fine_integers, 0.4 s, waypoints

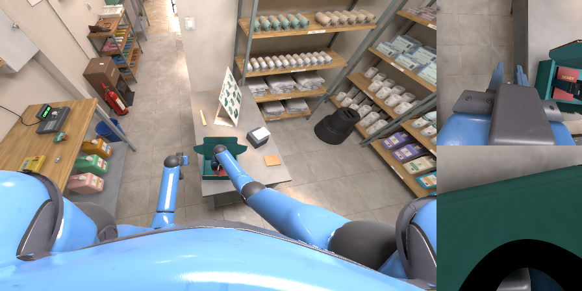R 505 17 17, 0 0 -100, 6 -100 0, 84. L 508 245 114, 53 3 -85, 6 -100 0, 26. Base. Camera 100 4 929, 54 3 -84, 6 -100 0
50502,1671,1721,31371,968,27,8407,50841,24486,11399,-30043,-848,-8552,2644,0,0,0

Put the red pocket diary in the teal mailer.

50503,1702,1820,31413,985,-47,9400,50891,24483,11406,-30045,-847,-8558,2644,-12,3,3
